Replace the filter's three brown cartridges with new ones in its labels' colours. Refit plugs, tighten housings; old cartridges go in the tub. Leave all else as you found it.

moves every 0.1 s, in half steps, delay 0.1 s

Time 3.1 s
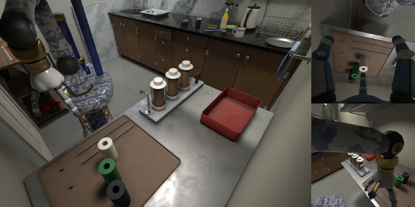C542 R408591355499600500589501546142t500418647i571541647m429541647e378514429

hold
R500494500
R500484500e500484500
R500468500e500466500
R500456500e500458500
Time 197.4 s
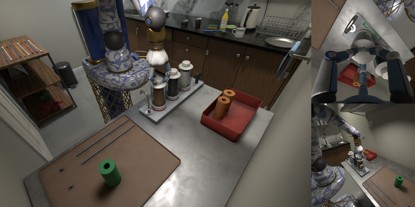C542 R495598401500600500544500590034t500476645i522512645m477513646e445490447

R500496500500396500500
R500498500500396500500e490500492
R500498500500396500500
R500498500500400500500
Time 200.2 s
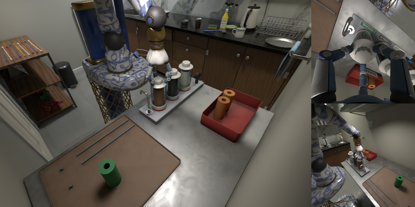C542 R496597401500600500573500568055t500464646i530518646m469518647e440491442

R500498500500606500500
R500498500500606500500
R500500500500608500500
R500500500500608500500
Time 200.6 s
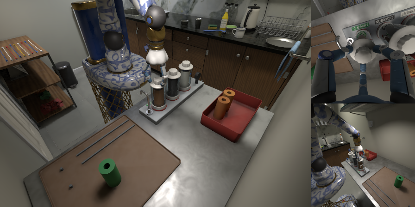C542 R495597401500600500600500493055t500464646i530518646m469518647e443490445

R500500500502608499500
R500500500500606500500
R500500500500606500500
R500498500500608500500
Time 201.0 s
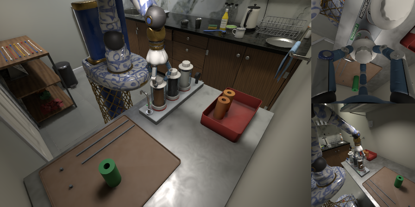C542 R495597401500600500563500422055t500464646i530518646m469518647e444490447

R500498500500608500500
R500500500500608500500
R500500500500608500500
R500500500500608500500
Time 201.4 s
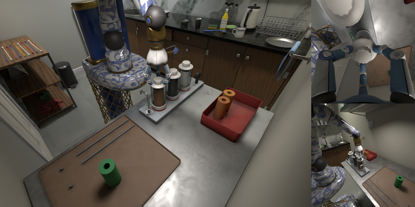C542 R495597401500600500495500400055t500464646i530518646m469518647e445490448

R500500500500606500500
R500500500500606500500
R500498500500606500500
R500498500500608500500
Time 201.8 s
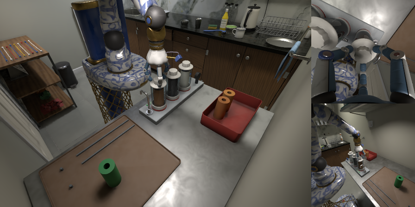C542 R495597401500600500417500444055t500464646i530518646m469518647e446490449

R500500500500608500500
R500500500500608500500e498500497
R500500500500608500500
R500500500500600500500
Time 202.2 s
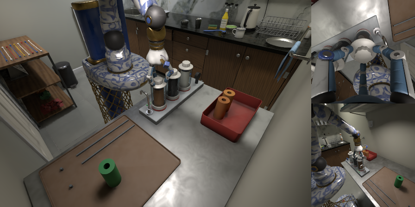C542 R495597401500600500403500523055t500464646i530518646m469518647e447490449

R501500502500562500500
hold
R500498500500502500500
hold
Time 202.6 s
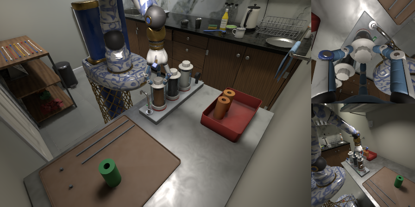C542 R495597401500600500418500557055t500464646i530518646m469518647e447490449

R500500500t500502500i498499500m503498499
R500500500500496500500t500507500i493496500m508495499
R500500500500490500500t500511501i490494500m511494500
R499500498500474500500t500511500i490494500m509495500
R499500498500454500500t500503499i495497498m505497498
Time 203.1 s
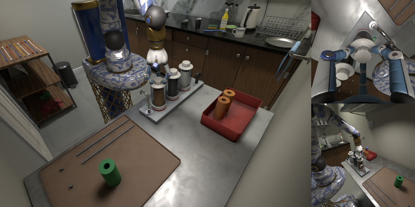C542 R495597401500600500416500554043t500470646i525515647m475514646e447490449

R500500500500430500500t500512494i484490491m517491491
R500500500500408500500t500523488i471482481m531484481
R500498500500400500500t500530484i465478474m537481474
R500498500499398498500t500528485
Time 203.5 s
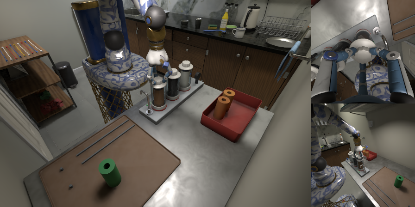C542 R495597401500600500401500516036t500474646i522513646m477512646e447490449

R500498500499398498500
R500496500498396501500
R500496500500398500500
R500498500500398500500
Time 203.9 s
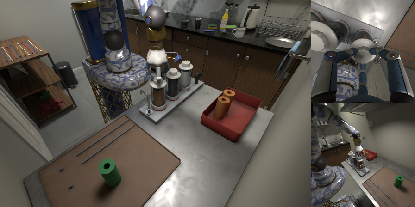C542 R495597401500600500419500442034t500475645i521513645m478512645e446490449

R500498500500398500500e493500493
R500498500500396500500
R500498500500398500500
R500498500500398500500
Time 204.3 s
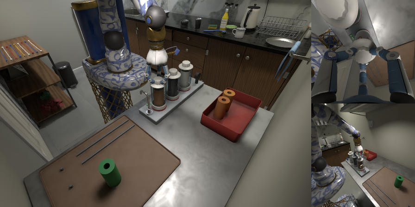C542 R495597401500600500494500400034t500475645i521513645m478512645e445490447

R500498500500396500500
R500498500500398500500
R500498500500398500500
R500498500500398500500e490502492
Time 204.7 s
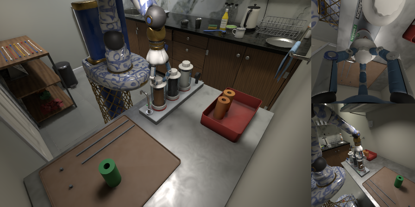C542 R495597401500600500559500419034t500475645i521513645m478512645e444490447

R498498501500398500500
R498498501500398500500
R500498500500398500500
R498498501500398500500
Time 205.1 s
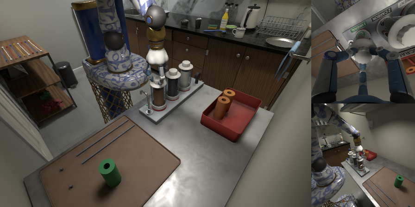C542 R496597401500600500599500484034t500475645i521513645m478512645e443490446

R498498501500398500500i466477475m536483475e488502489
R498498501500398500500
R497498500500398500500
R498498501500396500500
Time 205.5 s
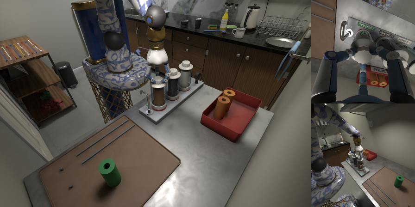C542 R496597401500600500582500558034t500475645i521513645m478512645e441491443

R498498501500396500500
R497498500500398500500e481506479
R497498500500398500500
R497498500500398500500
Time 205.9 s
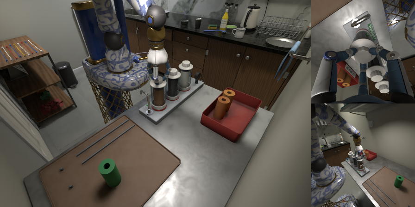C542 R496597401500600500507500600034t500475645i521513645m479512645e437492440

R497498500500398500500e470514467
R497498500500398500500e462520456
R496500501500396500500e442542424
R496500501500404500500e430566400
